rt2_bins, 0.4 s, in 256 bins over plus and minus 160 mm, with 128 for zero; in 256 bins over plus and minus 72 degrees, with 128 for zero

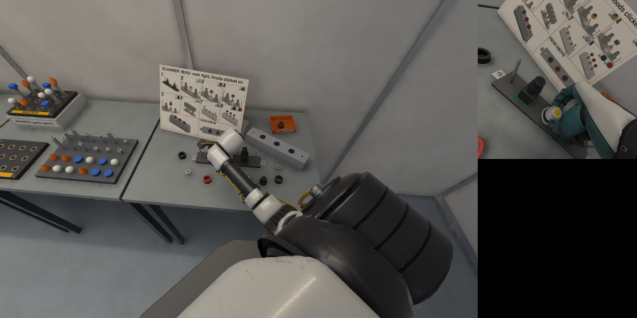R 481 -370 868, 0 0 -100, 80 -60 0, 25, tips 15 26 124, 24 66 125, 6 66 126, -10 42 56, -22 42 51. Base. Head -41 53. Camera 47 -53 1539, 45 -40 -80, -66 -75 0

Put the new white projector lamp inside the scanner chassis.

0 128 129 121 128 128 128 228 128 128 128 128 128 128 128 128 128 128 128 128 128 128 128 128 128 128 128 128
